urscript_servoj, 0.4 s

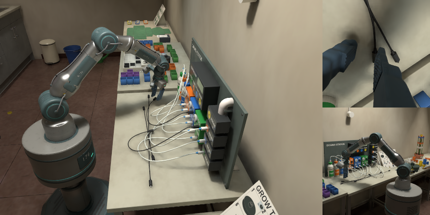R joints -48 42 85 16 59 -24, 389 494 54, -24 10 -97, -86 44 25, 34. Torso joints 85. Base. Camera 821 -759 849, -24 79 -56, 96 30 1
servoj([-0.8448, 0.7280, 1.4807, 0.2848, 1.0325, -0.4130])
rq_move(159)
set_torso([0.085])
set_base([0.000, 0.000, 0.0000])

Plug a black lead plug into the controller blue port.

servoj([-0.8543, 0.7699, 1.4082, 0.2868, 1.1320, -0.6641])
set_base([0.000, 0.000, 0.0001])
